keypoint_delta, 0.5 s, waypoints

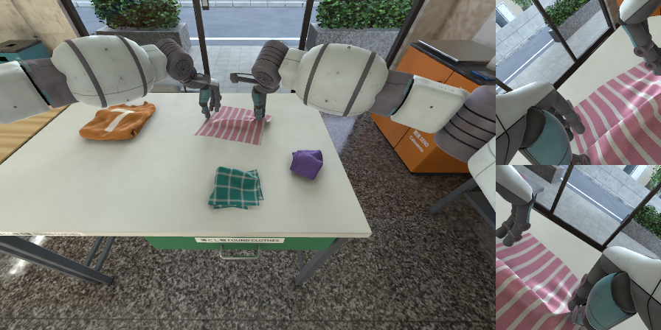R 43 414 638, -1 100 0, 5 0 100, 0, tips 20 48 154, 30 61 154, 7 62 155. L -147 425 678, -1 100 -1, -37 -1 -93, 33, tips 20 -31 153, 31 -85 155, 5 -84 155. Base. Head 0 48. Camera 1271, 0 74 67, 100 0 0

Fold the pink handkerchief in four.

R501502499500501496501501505t506536484i498479490m499488493 L502513501501500505498500496t501499501i499502499m501501500 B500500500
